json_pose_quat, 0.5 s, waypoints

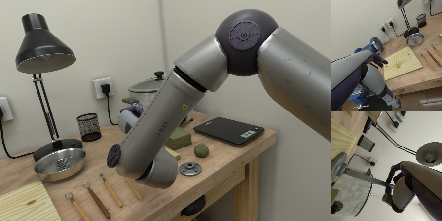R 638 -69 1033, 64 -76 10, 71 63 32, 0, tips 16 42 112, 24 64 113, 5 32 78, -11 28 71. L 352 324 1143, 0 0 -100, -93 -37 0, 106, tips 17 12 136, 28 -115 137, 6 -116 138, -18 -116 134. Camera 58 182 1229, 83 -47 -30, -51 -85 -10
{"right": {"position": [0.638, -0.069, 1.033], "rotation": [0.716, 0.380, 0.551, -0.200], "gripper": 0.000, "thumb": [0.016, 0.042, 0.112], "index": [0.024, 0.064, 0.113], "middle": [0.005, 0.032, 0.078], "ring": [-0.011, 0.028, 0.071]}, "left": {"position": [0.352, 0.324, 1.143], "rotation": [0.002, 0.829, -0.559, 0.000], "gripper": 0.106, "thumb": [0.017, 0.012, 0.136], "index": [0.028, -0.115, 0.137], "middle": [0.006, -0.116, 0.138], "ring": [-0.018, -0.116, 0.134]}}

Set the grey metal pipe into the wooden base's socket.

{"right": {"position": [0.638, -0.070, 1.033], "rotation": [0.714, 0.381, 0.552, -0.200], "thumb": [0.019, 0.056, 0.102], "index": [0.023, 0.055, 0.108], "middle": [0.005, 0.032, 0.079]}}
